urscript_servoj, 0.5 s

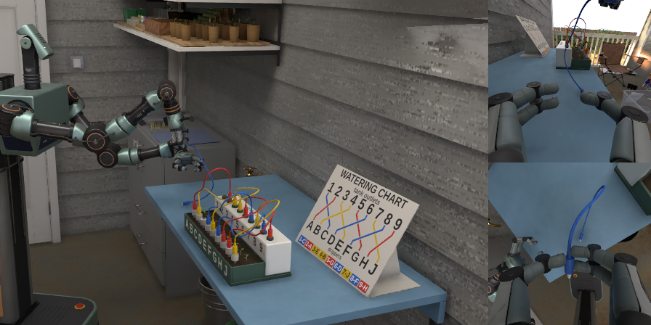R joints 73 -15 57 3 -114 110, 690 -64 240, 24 19 -95, -7 -98 -21, 6, tips 0 -13 129, 12 9 130, -12 11 130. L joints 31 5 74 79 -67 21, 685 74 110, 47 -87 -14, -88 -47 0, 28, tips 0 23 130, 12 -22 130, -12 -22 131. Torso joints 659. Base. Camera 1216 -2250 842, -13 95 -28, 99 14 2
servoj([1.2680, -0.2531, 1.0025, 0.0573, -1.9960, 1.9283]) # right
rq_move(243) # right
set_thumb([0.000, -0.013, 0.129]) # right
set_index([0.012, 0.009, 0.130]) # right
set_middle([-0.012, 0.011, 0.130]) # right
servoj([0.5431, 0.0937, 1.2976, 1.3735, -1.1704, 0.3613]) # left
rq_move(198) # left
set_thumb([0.000, 0.023, 0.130]) # left
set_index([0.012, -0.022, 0.130]) # left
set_middle([-0.012, -0.022, 0.131]) # left
set_torso([0.659])
set_base([0.000, 0.000, 0.0000])

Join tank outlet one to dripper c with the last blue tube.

servoj([1.4775, -0.2503, 1.0257, 0.1955, -1.9755, 1.4459]) # right
rq_move(255) # right
set_thumb([0.000, -0.001, 0.121]) # right
set_index([0.012, 0.000, 0.124]) # right
set_middle([-0.012, 0.000, 0.124]) # right
set_base([0.000, 0.000, 0.0005])
